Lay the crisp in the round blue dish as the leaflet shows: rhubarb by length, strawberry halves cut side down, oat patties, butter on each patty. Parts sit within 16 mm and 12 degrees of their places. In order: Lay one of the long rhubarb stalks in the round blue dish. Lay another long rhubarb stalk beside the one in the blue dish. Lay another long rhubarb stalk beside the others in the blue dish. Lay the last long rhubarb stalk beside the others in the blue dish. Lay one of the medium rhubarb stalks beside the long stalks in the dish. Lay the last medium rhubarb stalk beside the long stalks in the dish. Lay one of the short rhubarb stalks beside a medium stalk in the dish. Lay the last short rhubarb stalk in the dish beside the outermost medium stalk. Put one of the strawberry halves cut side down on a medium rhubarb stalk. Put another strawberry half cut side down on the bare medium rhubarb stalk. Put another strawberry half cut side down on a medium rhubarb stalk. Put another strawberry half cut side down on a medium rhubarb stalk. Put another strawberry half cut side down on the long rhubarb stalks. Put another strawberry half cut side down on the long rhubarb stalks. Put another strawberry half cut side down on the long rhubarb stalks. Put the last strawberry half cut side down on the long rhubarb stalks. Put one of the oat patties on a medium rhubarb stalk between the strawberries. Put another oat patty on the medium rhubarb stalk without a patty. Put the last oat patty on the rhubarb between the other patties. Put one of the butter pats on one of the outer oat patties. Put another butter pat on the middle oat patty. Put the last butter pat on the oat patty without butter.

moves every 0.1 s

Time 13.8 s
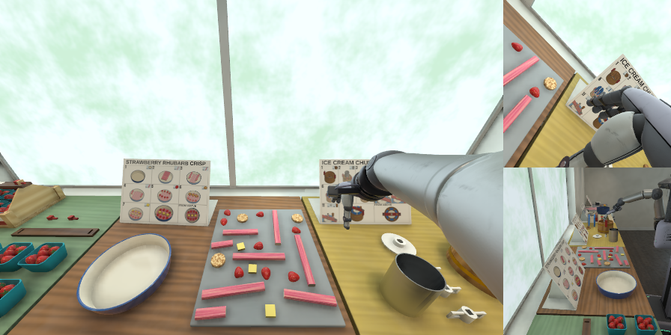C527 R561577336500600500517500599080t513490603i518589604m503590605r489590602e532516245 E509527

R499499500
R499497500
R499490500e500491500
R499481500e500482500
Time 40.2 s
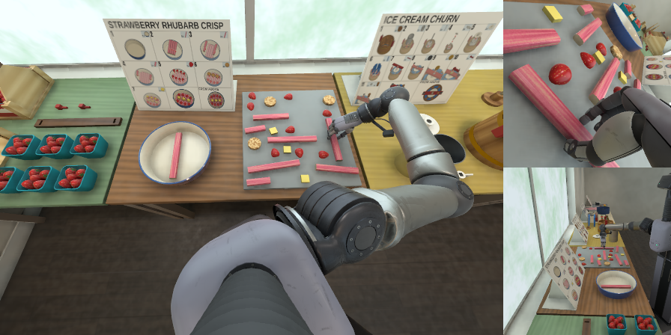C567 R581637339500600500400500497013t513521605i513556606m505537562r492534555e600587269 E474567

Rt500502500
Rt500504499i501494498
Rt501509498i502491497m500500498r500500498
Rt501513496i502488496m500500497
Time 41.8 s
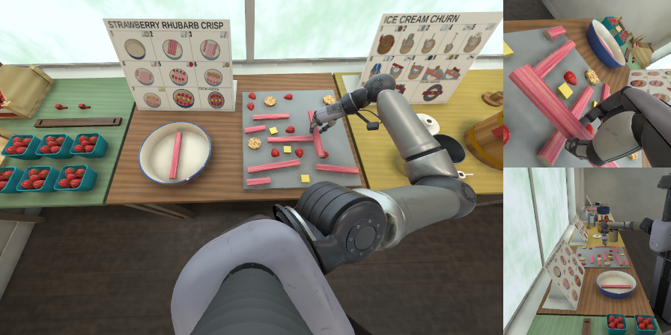C567 R555623336492600500400492497010t513522604i513553605m505538553r492535547e600587269 E474567

R430498491500500507500
R430499491500500507500
R430499491500500507500
R430499491500500507500
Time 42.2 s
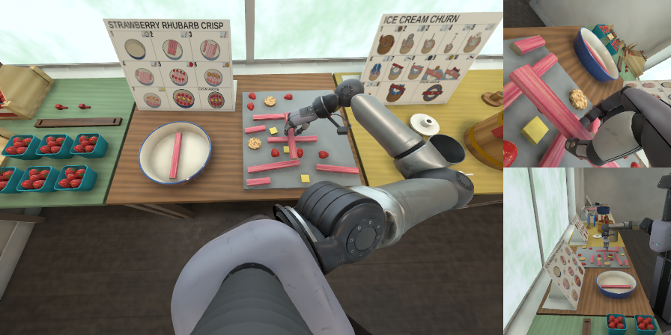C567 R533623334485599500401485496011t513522604i513553605m505538553r492535547e599585274 E474567

R430499491500500507500
R430500491500500507500
R431500492500500507500
R431500492500500507500
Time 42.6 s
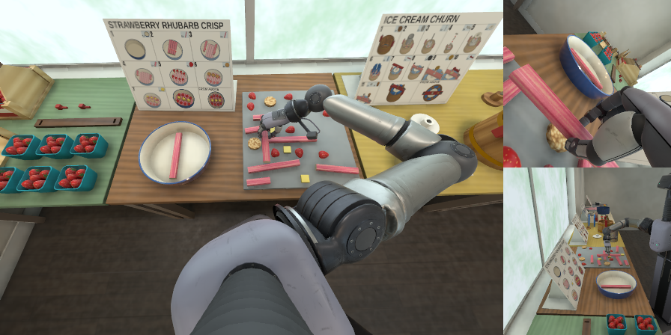C567 R510622331478598499403478496011t513522604i513553605m505538553r492535547e597576286 E474567

R431500492500501507500
R431500492500501506500
R431501492501501506500
R431501492501500506500
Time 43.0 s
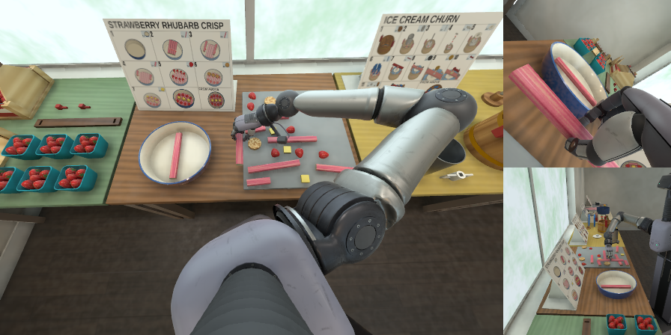C567 R488622329471596499404471497011t513522604i513553605m505538553r492535547e585560304 E474567

R430501491501500507500
R429501491500500507500
R429500491500500507500
R429500491500500507500
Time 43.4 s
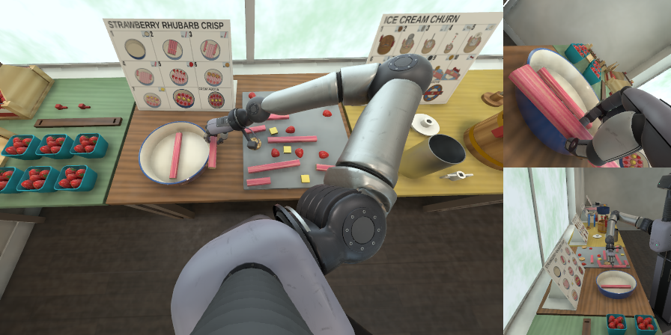C567 R465623326465594499406465496011t513522604i513553605m505538553r492535547e566556317 E474567

R431499491500500507500
R435499491501501507500
R444499493501501506500
R457499494501500505500
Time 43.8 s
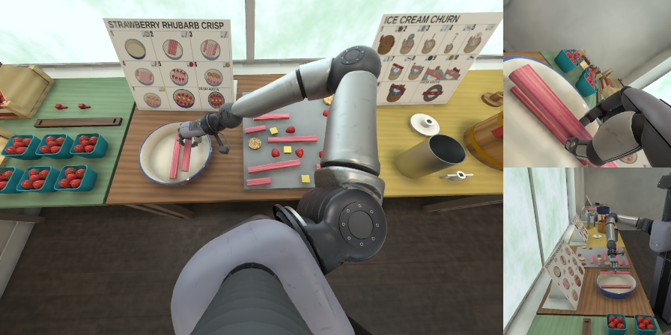C567 R444623324459591499409459497011t513522604i513553605m505538553r492535547e548557324 E474567

R471499496
R484499498
hold
hold
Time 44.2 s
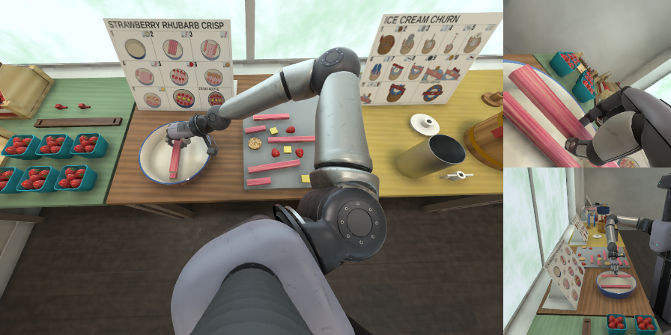C567 R437623323456590499410456496011t513522604i513553605m505538553r492535547e542559325 E474567

hold
hold
R501510500500500501500
R503521500
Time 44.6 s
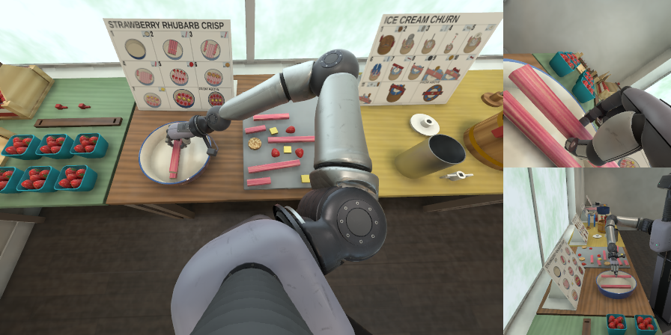C567 R437624323456590499410456496011t513522604i513553605m505538553r492535547e542559325 E474567

R503531500500500502500
R502533500
R500530499
R499523499
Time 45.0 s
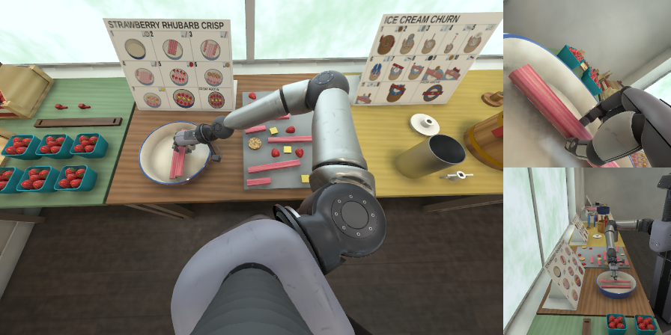C567 R438634323454589499411454496011t513522604i513553605m505538553r492535547e544571325 E474567

R499515498
R499509499
hold
R499502499
